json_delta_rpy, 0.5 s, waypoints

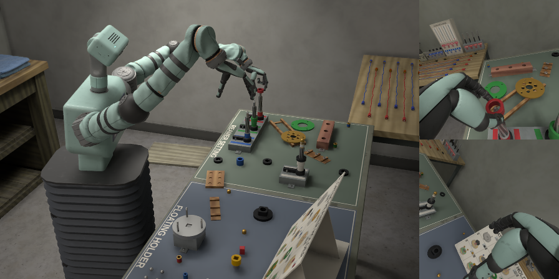R 579 -330 1366, 0 0 -100, 100 0 0, 81, tips 13 -10 103, 18 89 104, 3 90 105. L 656 390 1077, 10 -49 -87, -98 -21 0, 14, tips 12 -21 104, 13 -58 105, 5 -38 53. Base. Camera 648 -1645 1952, -10 87 -49, 99 10 -3

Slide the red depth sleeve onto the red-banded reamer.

{"right": {"rotation": {"roll": 0.1, "pitch": 0.0, "yaw": 0.0}, "thumb": {"thumb_x": -0.1, "thumb_y": 0.1, "thumb_z": 0.0}, "index": {"index_x": 0.0, "index_y": -0.1, "index_z": 0.0}, "middle": {"middle_x": -0.1, "middle_y": -0.1, "middle_z": 0.0}}, "left": {"position": {"x": -0.1, "y": -0.1, "z": -38.1}, "grip": 0.00, "thumb": {"thumb_x": 0.5, "thumb_y": -9.3, "thumb_z": -2.2}, "index": {"index_x": 1.2, "index_y": 9.6, "index_z": -2.1}, "middle": {"middle_x": 0.0, "middle_y": 0.0, "middle_z": -0.1}}}
